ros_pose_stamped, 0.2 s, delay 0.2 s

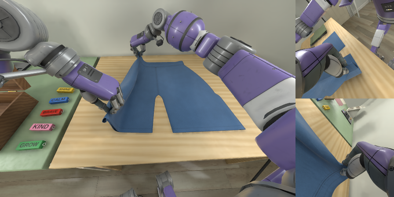R 731 -184 77, 34 -4 -94, 41 90 11, 2, tips 13 33 125, 21 49 125, 2 52 125, -13 48 122. L 374 22 127, 2 8 -100, 43 90 8, 0, tips 14 -42 124, 19 -57 124, 4 -57 126, -12 -52 121. Base. Head -22 52. Camera 188 -28 378, 57 -23 -79, -37 -93 0
right_pose: {position: {x: 0.7310, y: -0.1840, z: 0.0768}, orientation: {x: 0.218, y: 0.961, z: 0.016, w: 0.172}}
right_gripper: {position: 0.0023}
right_thumb: {thumb_x: 0.0132, thumb_y: 0.0333, thumb_z: 0.1246}
right_index: {index_x: 0.0211, index_y: 0.0494, index_z: 0.1254}
right_middle: {middle_x: 0.0022, middle_y: 0.0516, middle_z: 0.1255}
right_ring: {ring_x: -0.0127, ring_y: 0.0477, ring_z: 0.1216}
left_pose: {position: {x: 0.3744, y: 0.0215, z: 0.1270}, orientation: {x: 0.221, y: 0.975, z: 0.039, w: 0.002}}
left_gripper: {position: 0.0002}
left_thumb: {thumb_x: 0.0140, thumb_y: -0.0418, thumb_z: 0.1237}
left_index: {index_x: 0.0190, index_y: -0.0570, index_z: 0.1240}
left_middle: {middle_x: 0.0043, middle_y: -0.0570, middle_z: 0.1257}
left_ring: {ring_x: -0.0125, ring_y: -0.0522, ring_z: 0.1211}
base: {forward: 0.0000, left: 0.0000, turn_left: 0.000}
head: {pan: -0.384, tilt: 0.907}

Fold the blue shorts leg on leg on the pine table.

right_pose: {position: {x: 0.7303, y: -0.1878, z: 0.0814}, orientation: {x: 0.215, y: 0.960, z: 0.019, w: 0.177}}
right_gripper: {position: 0.0000}
right_thumb: {thumb_x: 0.0192, thumb_y: 0.0711, thumb_z: 0.1066}
right_index: {index_x: 0.0183, index_y: 0.0265, index_z: 0.1134}
right_middle: {middle_x: 0.0048, middle_y: 0.0408, middle_z: 0.1194}
right_ring: {ring_x: -0.0124, ring_y: 0.0470, ring_z: 0.1221}
left_pose: {position: {x: 0.3716, y: 0.0142, z: 0.1344}, orientation: {x: 0.217, y: 0.975, z: 0.043, w: 0.003}}
left_gripper: {position: 0.0000}
left_thumb: {thumb_x: 0.0195, thumb_y: -0.0738, thumb_z: 0.1070}
left_index: {index_x: 0.0196, index_y: -0.0407, index_z: 0.1169}
left_middle: {middle_x: 0.0048, middle_y: -0.0449, middle_z: 0.1202}
left_ring: {ring_x: -0.0125, ring_y: -0.0523, ring_z: 0.1211}
base: {forward: -0.0001, left: 0.0000, turn_left: 0.000}
